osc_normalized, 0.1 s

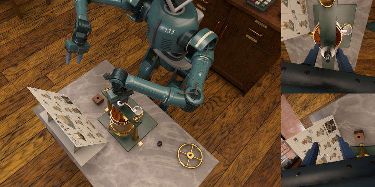R 511 -242 269, 49 -1 -87, -85 20 -49, 50. L 494 122 280, 0 0 -100, -97 24 0, 44. Base. Camera 782 502 1178, -38 -34 -86, -72 70 4

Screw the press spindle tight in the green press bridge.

[0.000, 0.000, 0.000, 0.000, 0.000, 0.000, 0.08, 0.000, 0.001, 0.003, 0.000, 0.001, 0.332, 0.19, 0.000, 0.000, 0.000]
